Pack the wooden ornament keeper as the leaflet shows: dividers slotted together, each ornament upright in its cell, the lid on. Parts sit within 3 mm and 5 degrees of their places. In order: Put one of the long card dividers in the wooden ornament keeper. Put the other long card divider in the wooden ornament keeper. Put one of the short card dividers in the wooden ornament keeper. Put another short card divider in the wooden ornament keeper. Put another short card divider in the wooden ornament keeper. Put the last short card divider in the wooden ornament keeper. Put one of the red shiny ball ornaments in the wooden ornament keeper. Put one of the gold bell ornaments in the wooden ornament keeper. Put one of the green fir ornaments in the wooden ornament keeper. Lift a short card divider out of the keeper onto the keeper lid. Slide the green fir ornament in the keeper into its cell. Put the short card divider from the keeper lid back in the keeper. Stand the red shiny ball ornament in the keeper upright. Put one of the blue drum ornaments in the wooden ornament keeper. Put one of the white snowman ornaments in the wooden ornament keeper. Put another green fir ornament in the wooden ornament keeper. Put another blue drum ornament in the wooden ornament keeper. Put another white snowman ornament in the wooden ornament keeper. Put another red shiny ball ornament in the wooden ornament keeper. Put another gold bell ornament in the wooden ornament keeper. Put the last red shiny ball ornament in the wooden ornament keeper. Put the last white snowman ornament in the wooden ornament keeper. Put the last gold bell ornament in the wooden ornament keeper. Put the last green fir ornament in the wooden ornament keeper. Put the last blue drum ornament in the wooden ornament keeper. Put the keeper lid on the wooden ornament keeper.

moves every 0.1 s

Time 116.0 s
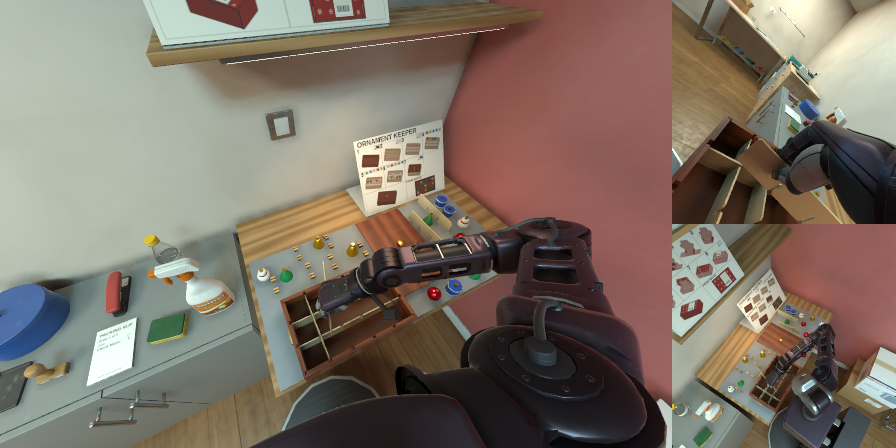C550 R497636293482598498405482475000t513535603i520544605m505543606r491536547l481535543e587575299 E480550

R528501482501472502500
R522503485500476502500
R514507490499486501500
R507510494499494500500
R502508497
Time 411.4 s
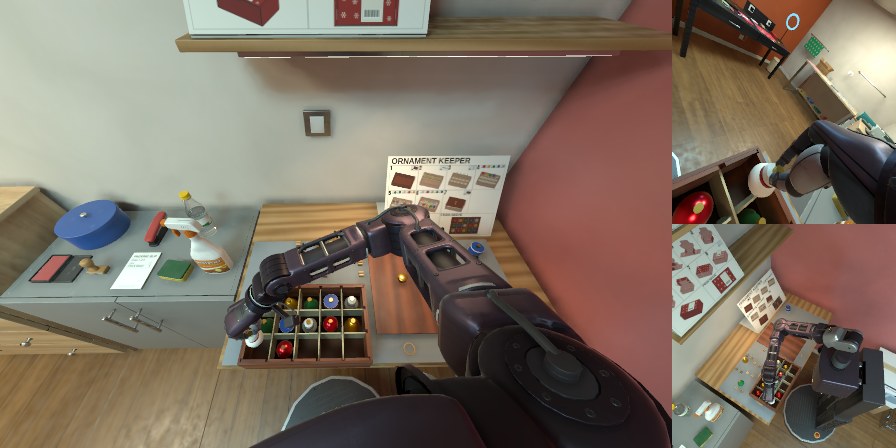C550 R450637282494600497412493452002t513528605i513548606m505536557r491535551l482534547e534584316 E480550

R502515487500496500500
R501515493
R500510497
R499504499
hold
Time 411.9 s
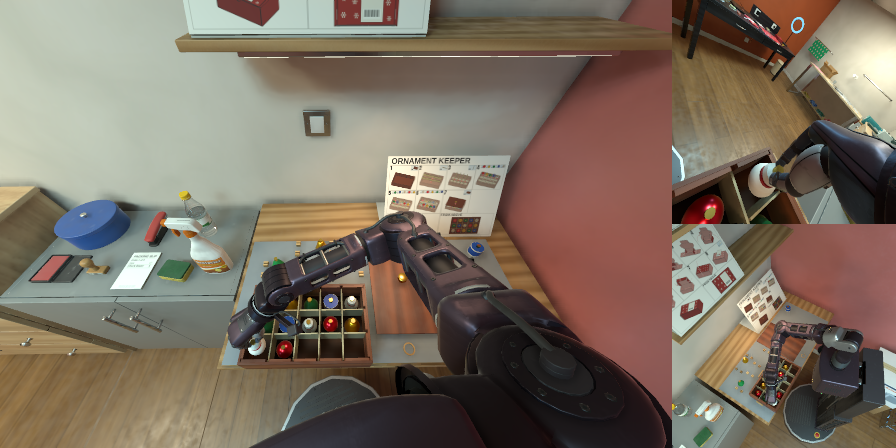C550 R451642279494600497414493449002t513528605i513548606m505536557r491535551l482534547e534588315 E480550

hold
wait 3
R499507499500500499500
R498515499
R498523499500500499500
R499526499
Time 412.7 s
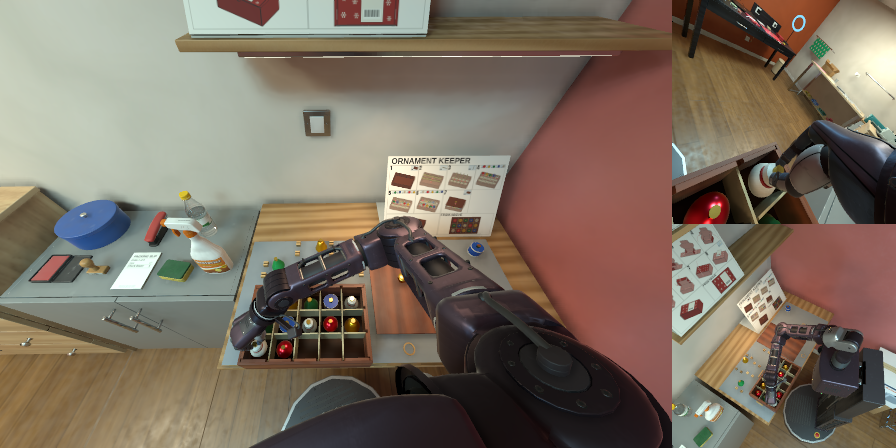C550 R450647279495600497414494449002t513528605i513548606m505536557r491535551l482534547e533590313 E480550

R500523499
R500517499
R499511499
R499507499
R499504499
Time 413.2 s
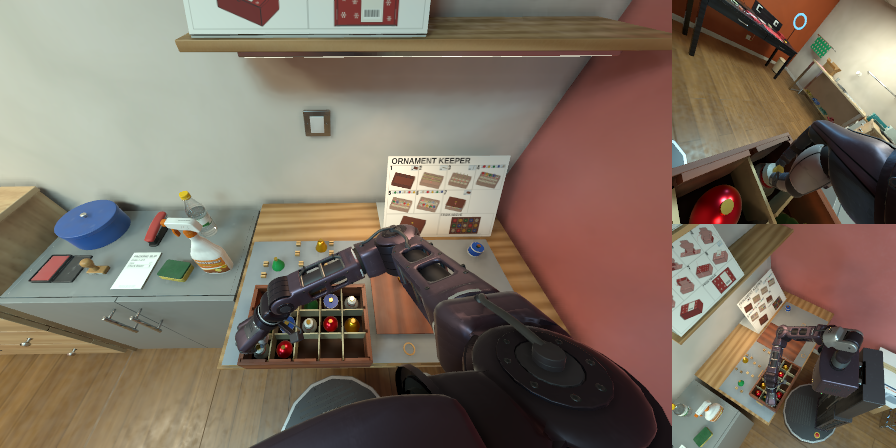C550 R450656279495600497414494449002t513528605i513548606m505536557r491535551l482534547e532594311 E480550

hold
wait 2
Rt501503499i501496499
Rt501500500i500499500
Rt500498500i500502500
Rt499496500i499504500
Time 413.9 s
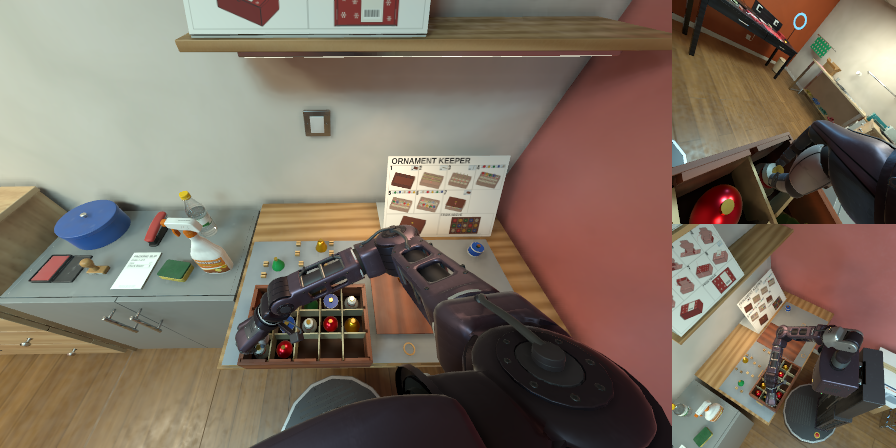C550 R450656279495600497414494449004t513527605i513549607m505536557r491535551l482534547e532594311 E480550

Rt500494500i499508499m500500501r500500501l500500501
Ri499506499m500500502r500499502l500499502
Rt500500499i500503499m500499503r500499503
Rt500502500i500500499l500499502
Ri500499500m500500502r500500502
hold
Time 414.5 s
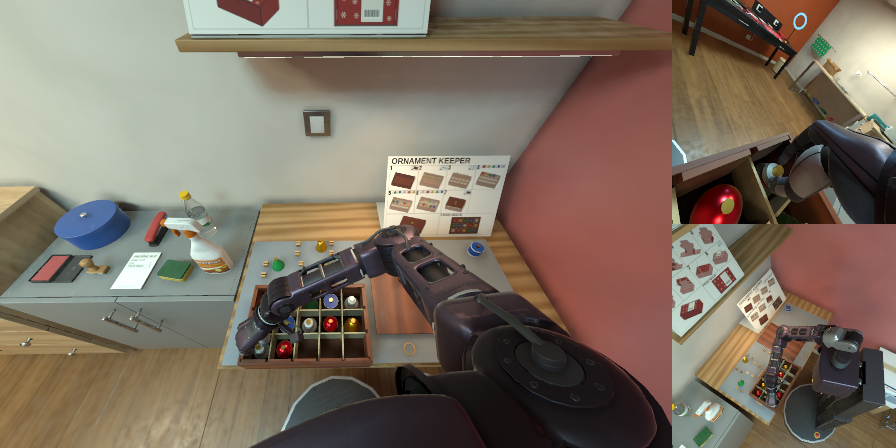C550 R450656279495600497414494449009t513524605i513555605m505536561r492534555l482533549e532594311 E480550

Rt500501500m500501501r500500501l501500501
Rm500501501
hold
R500498499
R500491500
R501481502
R504472510
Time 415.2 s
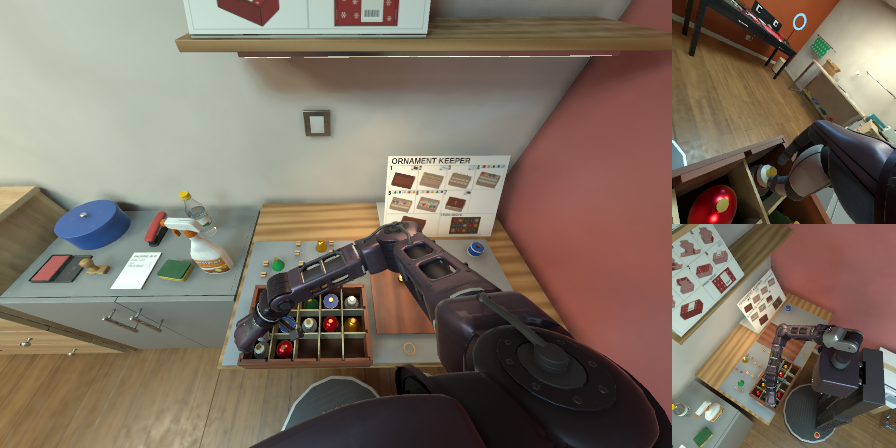C550 R451651280495600497414494449009t513524605i513554605m505537562r492534555l482533550e533592312 E480550

R508468521500501500500
R515476536500507500500
R520487547500514500500
R523496555500517500500
R525499558500516500500e530485503
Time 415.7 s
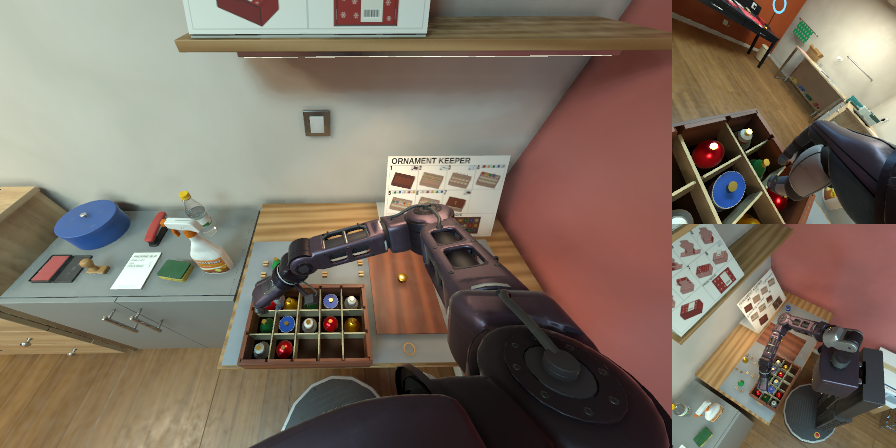C550 R458643298494600498407494463009t513524605i513554605m505537562r492534555l482533550e545583316 E480550

R526500561500515500500
R525500561500514500500
R525500561500514500500
R526500561501515499500
R526500561501515499500
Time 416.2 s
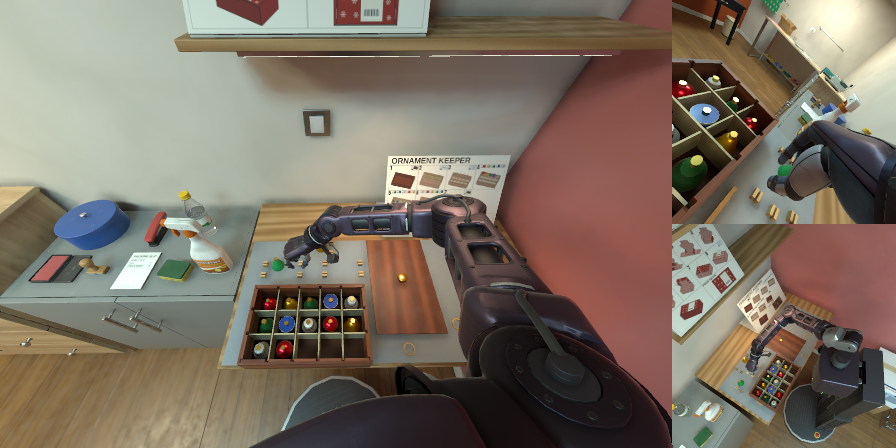C550 R473642333494600499401494491009t513524605i513554605m505537562r492534555l482533550e556578316 E480550

R526500561501515500500
R524500559501514500500
R524501556500514500500
R519504545500511500500
R514508533501509500500
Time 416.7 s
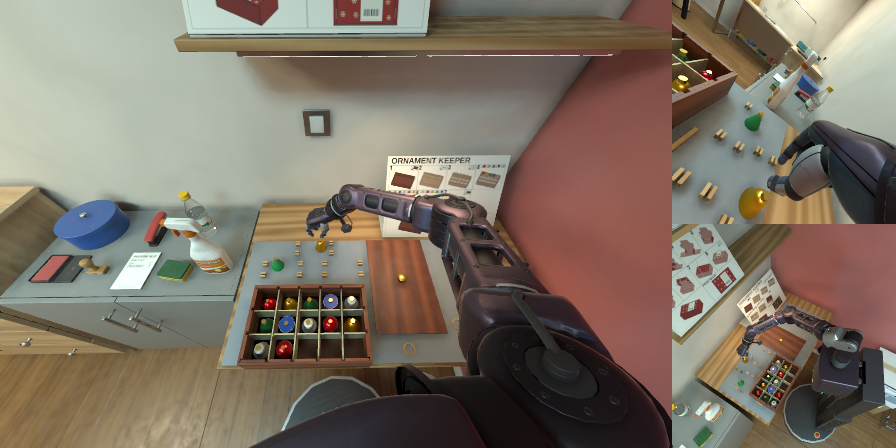C550 R485644360493600500401493513009t513524605i513554605m505537562r492534555l482533550e556579315 E480550

R507513519
R503516508
R500512502
hold
hold
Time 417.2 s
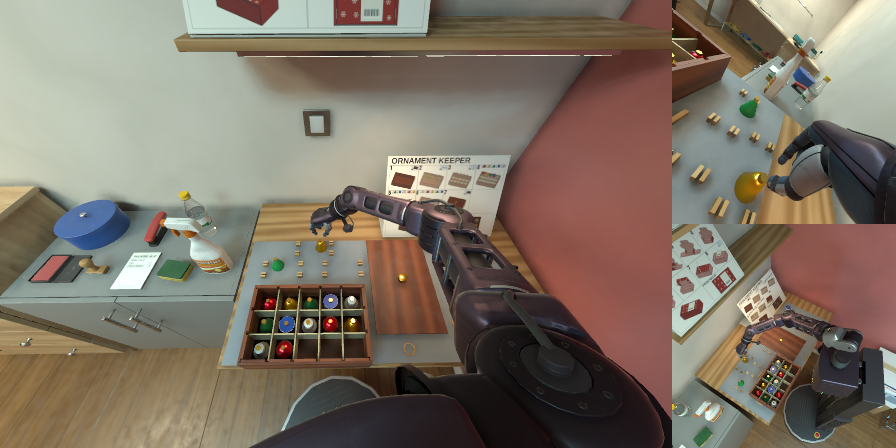C550 R486649364493600501401493516009t513524605i513554605m505537562r492534555l482533550e552583315 E480550

R500499498
hold
hold
hold
R499507499500501500500
R499514499e492505499
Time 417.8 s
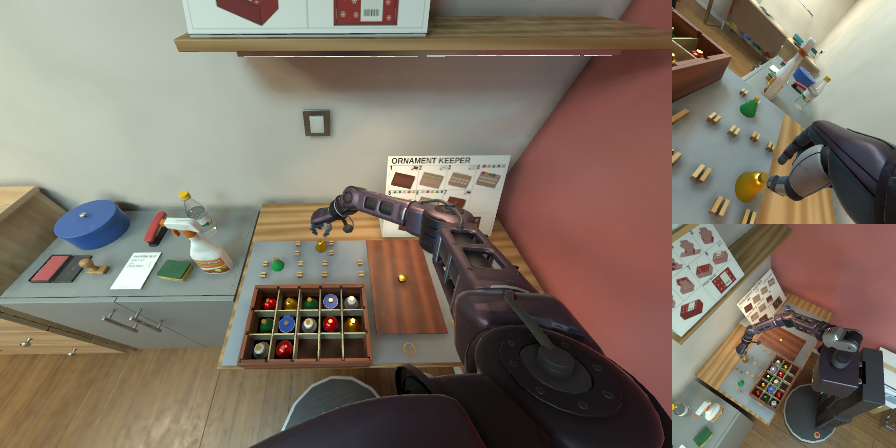C550 R486649364493600501401493516009t513524605i513554605m505537562r492534555l482533550e552583315 E480550

R499517499
R499515499
R499514499
R499511499
R500506499
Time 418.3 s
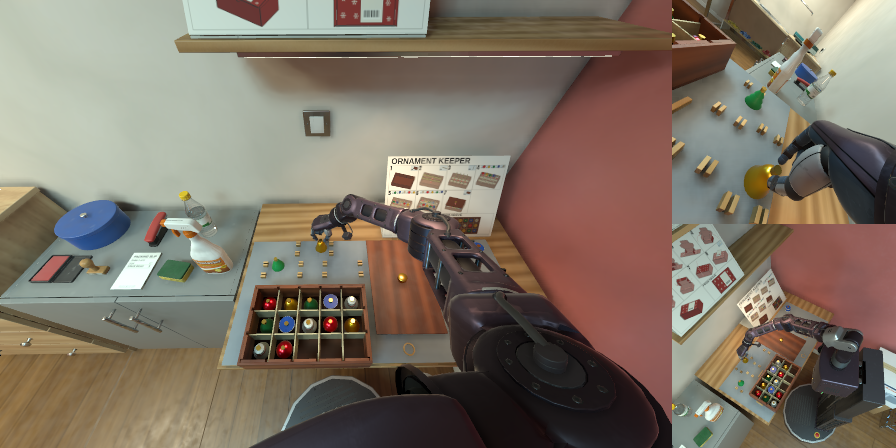C550 R486658364493600501402493517009t513524605i513554605m505537562r492534555l482533550e547587314 E480550

R500502498
hold
hold
R499499499
Rt500506500i501495500
hold
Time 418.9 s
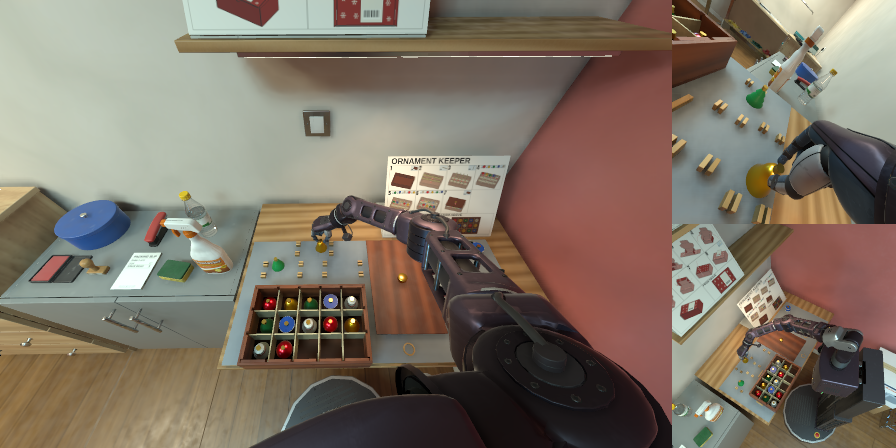C550 R486658364493600501402493517005t513527605i513552606m505537562r492534555l482533550e547588313 E480550

Rt500506500i501494500
Rt500504500i500497500
Rt500505498i500495498l500500499
Rt500505498i500494498m500500498r500500498l500500498
Rt500507498i501492498m500500497
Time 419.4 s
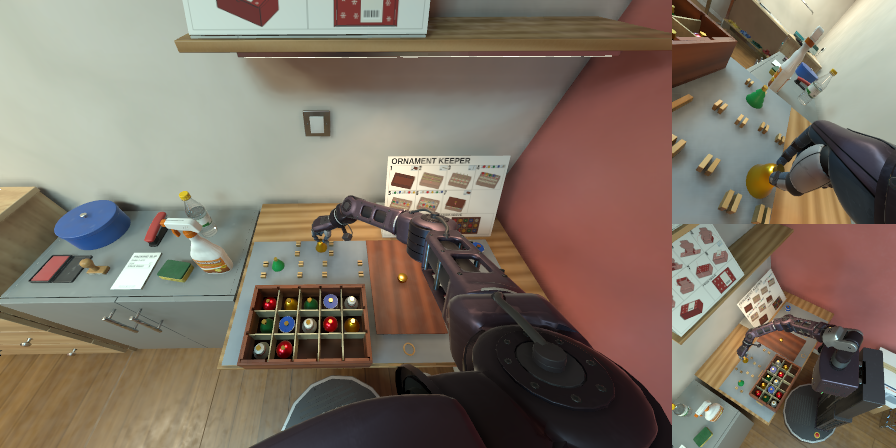C550 R486658364493600501402493517002t513529605i513550606m505537562r492534555l482533549e547588313 E480550

Rr500500497l500500498
Ri501493498m500500497l500501498
hold
hold
R500491499t501508498i501494498r500501499
R500481499
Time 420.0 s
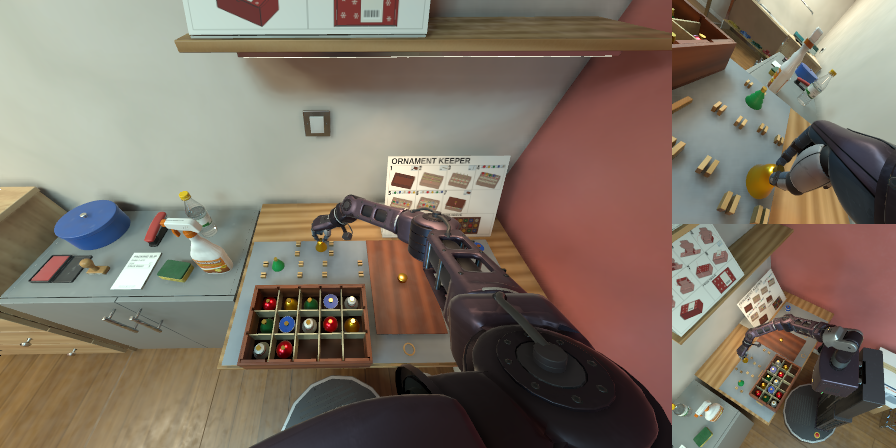C550 R486657364493600501402493517002t512529605i513549606m505537558r492534552l482534547e547587313 E480550

R500468498
R499459494
R498458483500499500500
R498462470500496500500e529473503
R497474455500490500500
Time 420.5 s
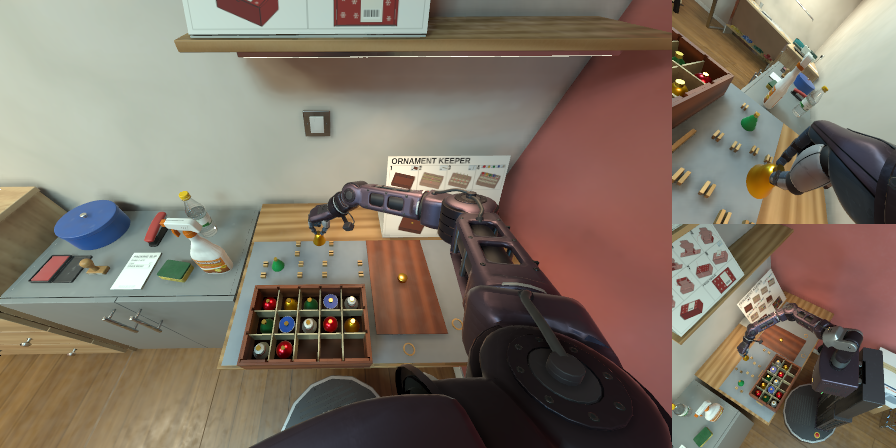C550 R486638356493600502401493513002t512530605i513550606m505537558r492534551l482534546e560576316 E480550

R496486445499484500500
R495495438499482500500
R495499435499483500500
R495500435499484500500
R495500434499484500500e508499496
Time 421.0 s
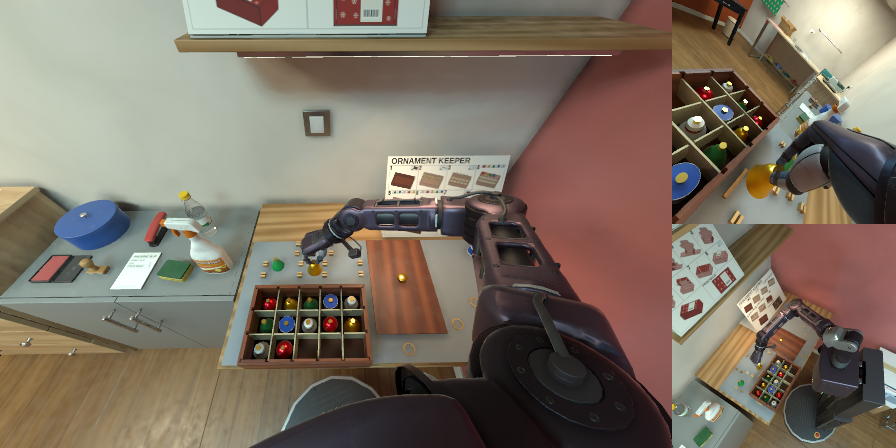C550 R484636326493600500401493485002t512530605i513550606m505537558r492534551l482534546e569574313 E480550

R495501434499484500500
R495500435499485500500
R495501434499485500500
R495500436500484500500
R496500442500485500500
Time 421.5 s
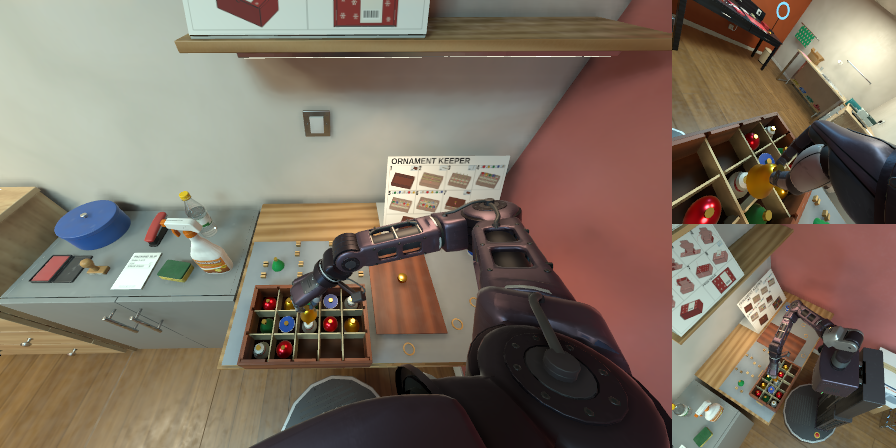C550 R482636294493600498409493460002t512530605i513550606m505537558r492534551l482534546e569576312 E480550

R496501450500487500500
R497505463499491500500
R498510474499494499500
R499515485
R499515493500499500500
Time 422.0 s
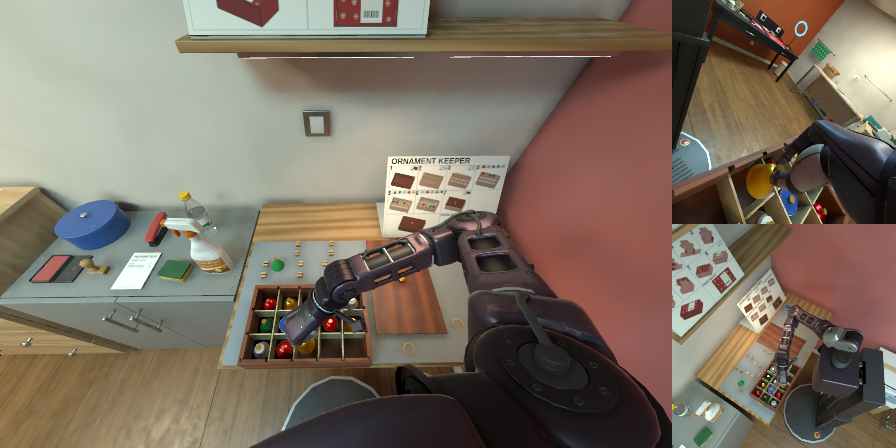C550 R481641280495600497414494449002t512530605i513550606m505537558r492534551l482534546e565583311 E480550

R499510498
hold
hold
R499500499
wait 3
R499507499500500499500e497500502
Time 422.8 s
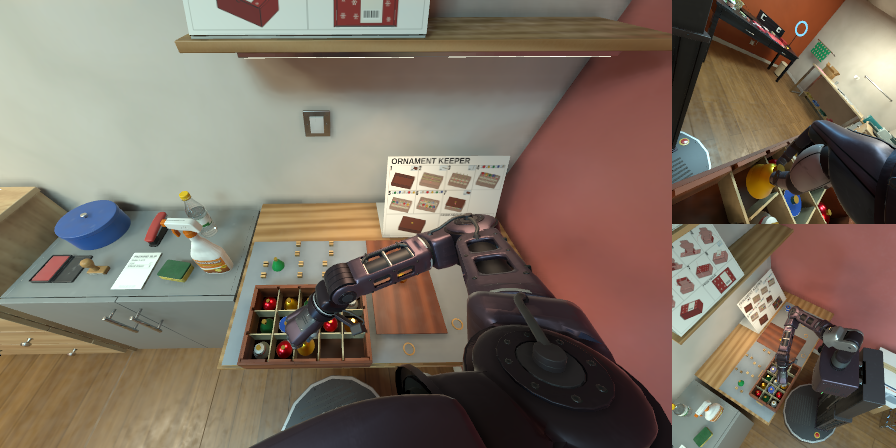C550 R481642279494600497414493449002t512530605i513550606m505537558r492534551l482534546e564584310 E480550

R499515499500500498500
R498523499500500498500
R499526499
R499523499
R500517500t502507498
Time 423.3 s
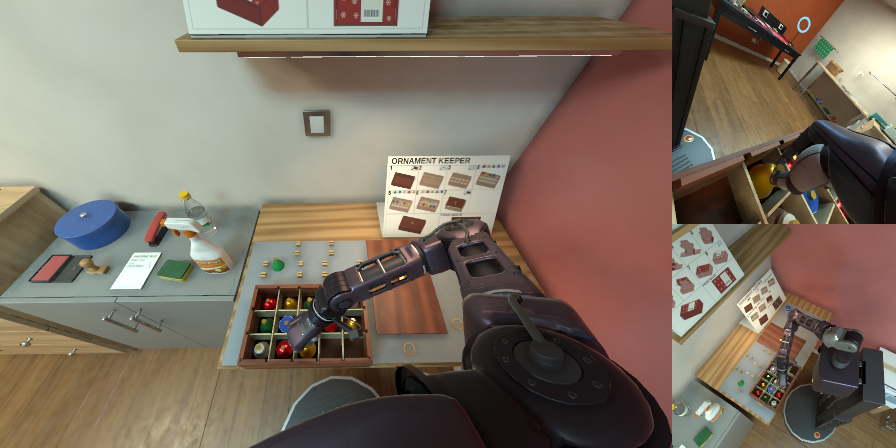C550 R481653279496600497414495449002t512530605i513550606m505537558r492534551l482534546e562588309 E480550

R499512500
R499508499
hold
hold
hold
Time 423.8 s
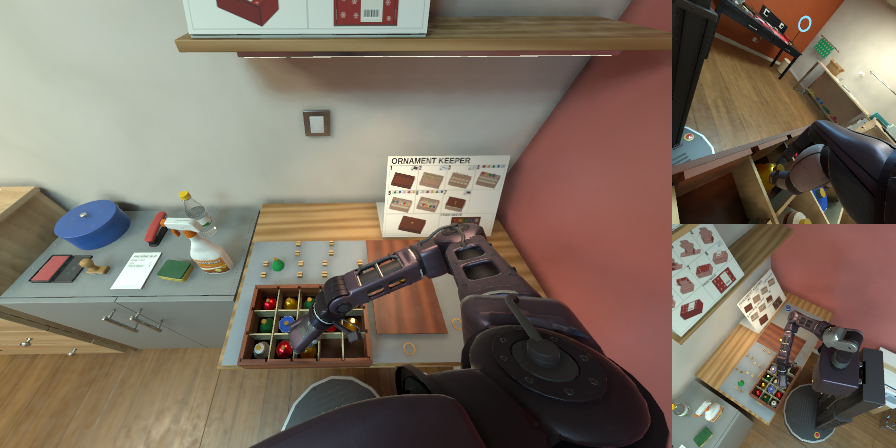C550 R481656279496600497414495449002t513529605i513550606m505537558r492534551l482534546e561589308 E480550

Rt500504499i500497499
Rt499500500i500499500
Rt500498500i500502500
Rt501496500i500504500
Rt501495499i500505499m500500501r500500501l500500501
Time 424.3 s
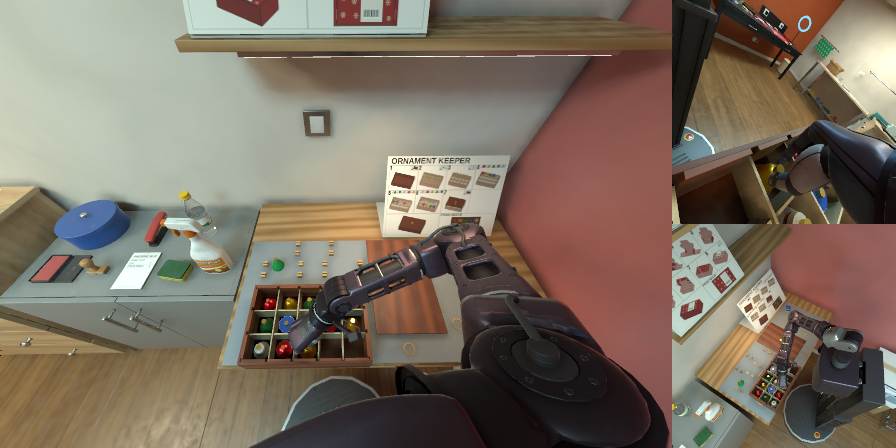C550 R481656279496600497414495449004t513528605i513551606m505537558r492534551l482534546e561589308 E480550

Rt500496499i500503499m500499503r500500502
Rt499499500l500499502
Rt499500500m500500503r500500502l501499502
hold
Ri500499501r500500502l500500501
Rm500500501l500500501
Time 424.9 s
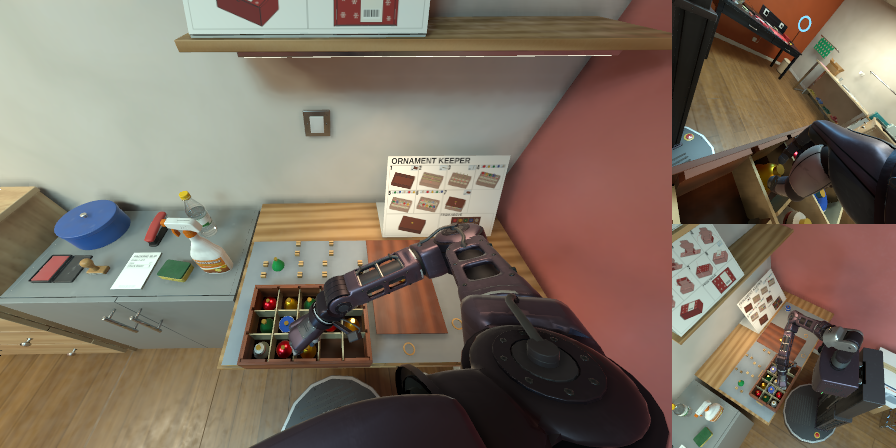C550 R481656279496600497414495449009t513524605i513555605m505537562r492534554l482533549e561589308 E480550

hold
hold
R499492500i499500499
R498483502
R495472509
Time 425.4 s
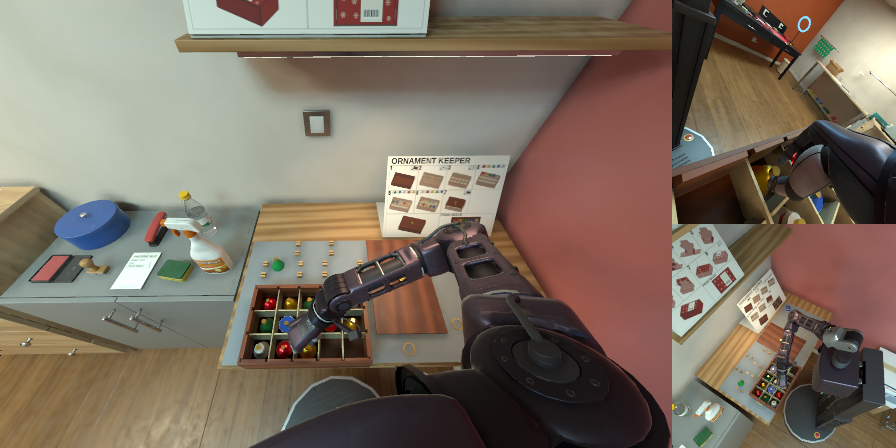C550 R481653280496600497414495449008t513524605i513553605m505536562r492534555l482533550e562588309 E480550

R490468518500501500500i500501500
R483474532500507500500
R478485544500512500500
R474494552500515500500
R473498555500514500500
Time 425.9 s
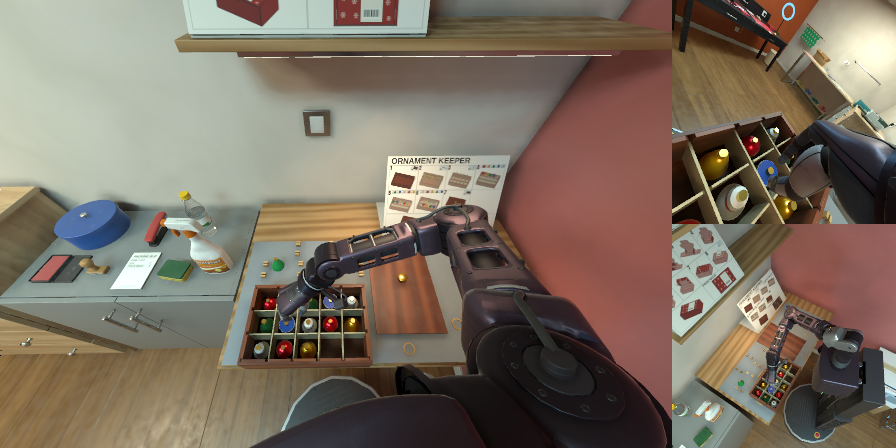C550 R474643294496600497409495459009t513524605i513554605m505537562r492534555l482533550e558581314 E480550

R472500557501514501500
R472500557501513501500e476496508
R472500557501513501500
R472499556501513500500
R473500554501513500500
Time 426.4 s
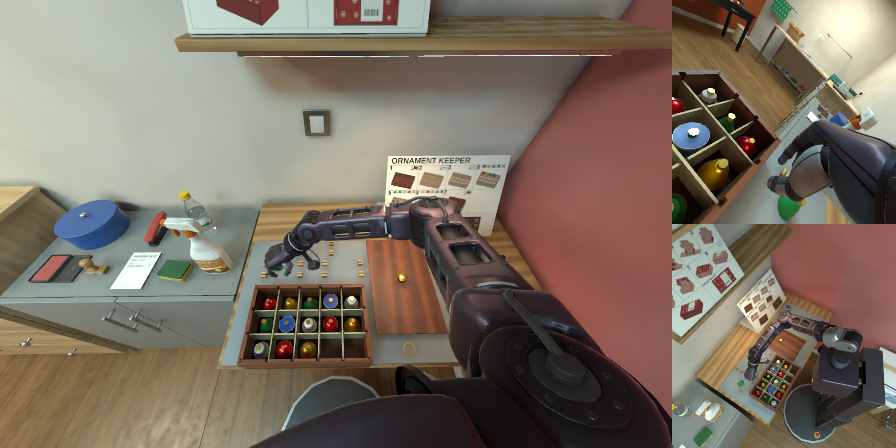C550 R459643326495600498402494483009t513524605i513554605m505537562r492534555l482533550e545580317 E480550

R475501551501512501500
R480505541501510501500
R485510530502508500500
R491514516502505500500
R496516506
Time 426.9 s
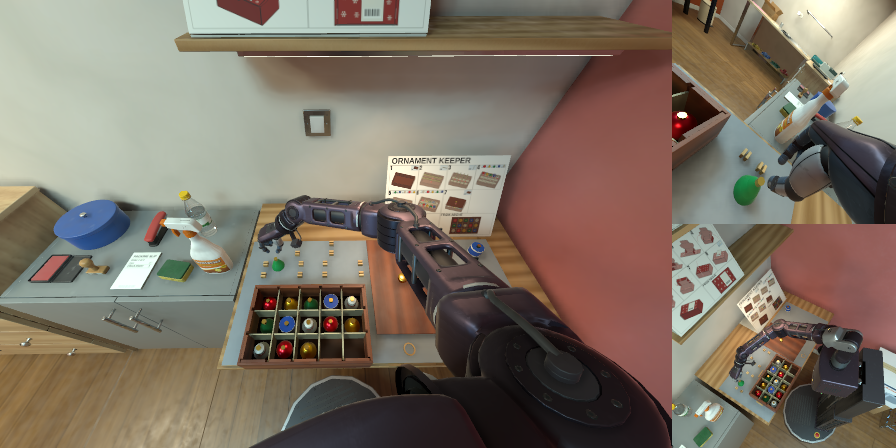C550 R450645344494600499400494498009t512524605i513554605m505537562r492534555l482533550e531583316 E480550

R499511501
hold
hold
R499500498
hold
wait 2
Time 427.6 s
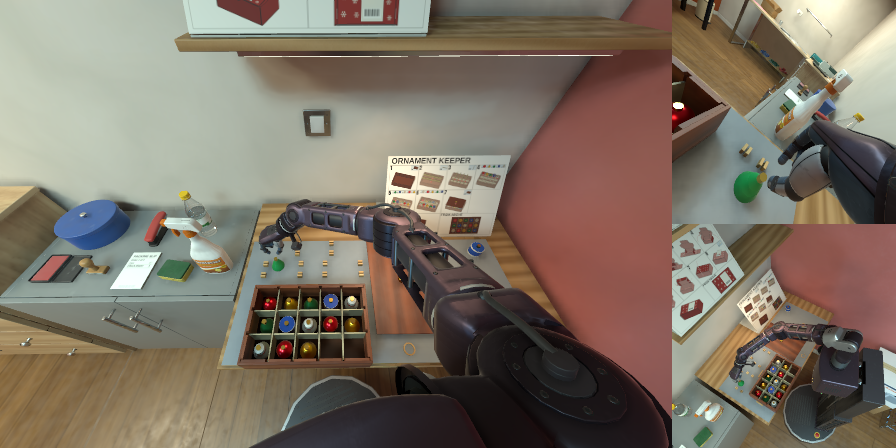C550 R450649345493600500400493499009t512524605i513554605m505537562r492534555l482533550e529585315 E480550

R499507498
R499515498
R499518498
R500515499
R500513498
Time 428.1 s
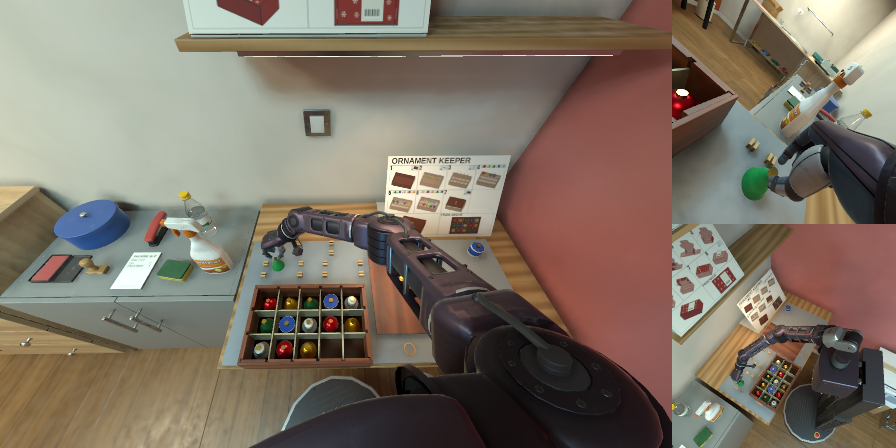C550 R450655345493600500400493499009t512524605i513554605m505537562r492534555l482533550e526589313 E480550

R500511498
R499507498
R499502499
hold
hold
Rt500505500i500496500
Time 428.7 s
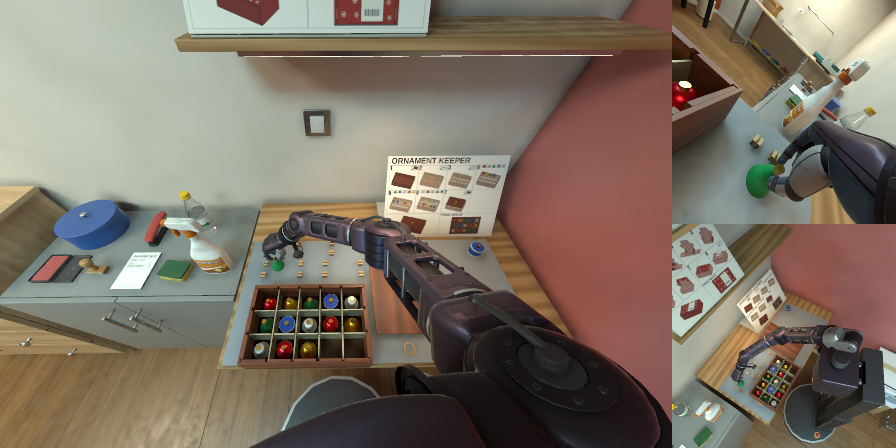C550 R450658345493600500400493499009t512524605i513554605m505537562r492534555l482533550e525590312 E480550

hold
Rt500505500i500496500
Rt500505500i500496500
Rt500501500i500499500
Rt501504498i501495498m500500499r500500499l500500499
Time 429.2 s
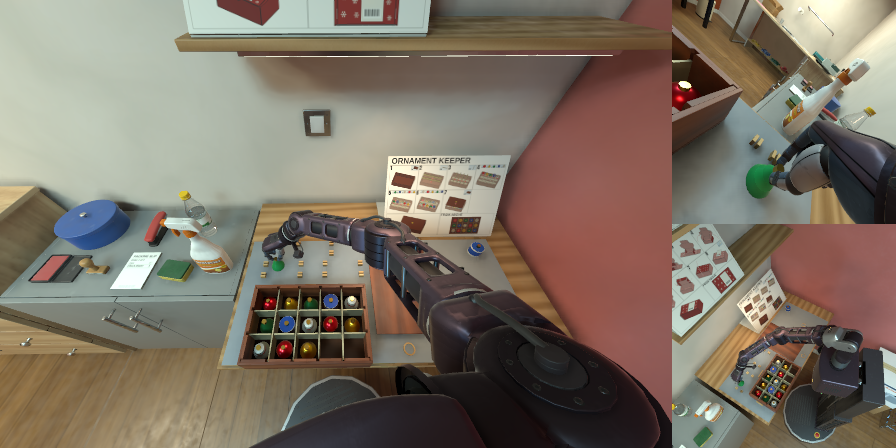C550 R450658345493600500400493499002t512529605i513551606m505536562r492534555l482533550e525590312 E480550

Rm500500497r500500498l500500498
Rt501507498i501494498
Rt500507499i500495499m500500497r500500498l501501498
Rt500506499r500500498
Ri501495499m500500498
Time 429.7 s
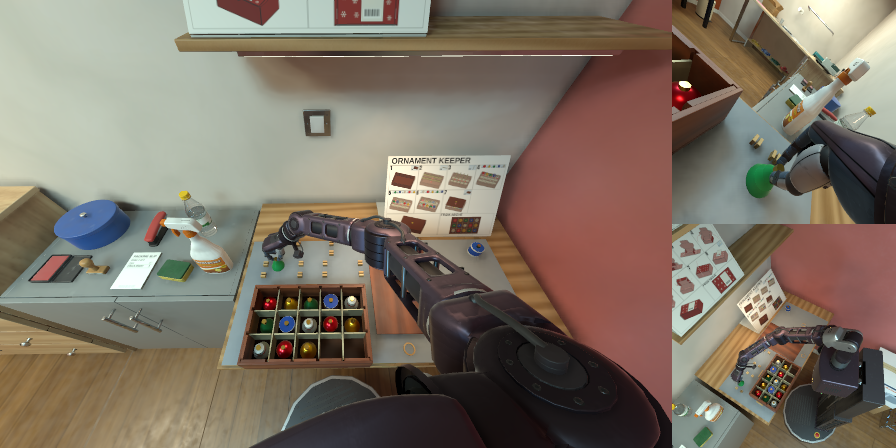C550 R450658345493600500400493499001t513530605i513550605m505537559r492534552l482533547e525590312 E480550

hold
R499495499e501494503
R499486499
R500473498
R502460495
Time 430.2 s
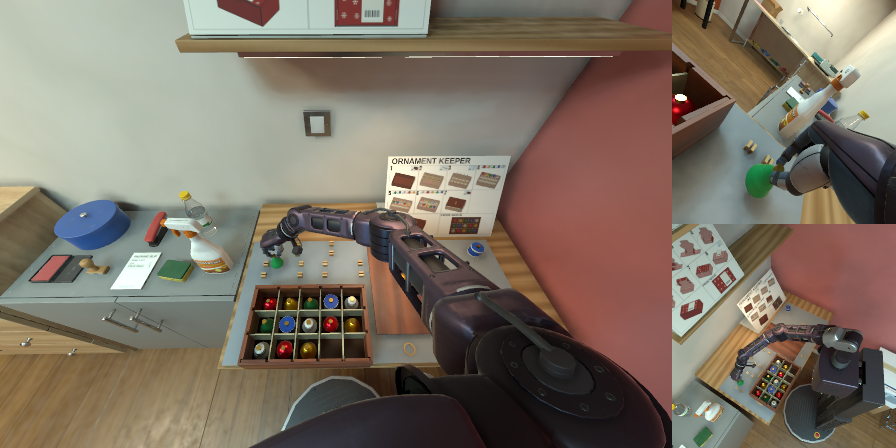C550 R450651345493600500400493499001t513530605i513550606m505537558r492534552l483534547e528587314 E480550

R508456488500498500500
R515459477499495500500
R524471464499492500500e541481507
R532484453499489500500e545487501
R538494445499486500500e546493496
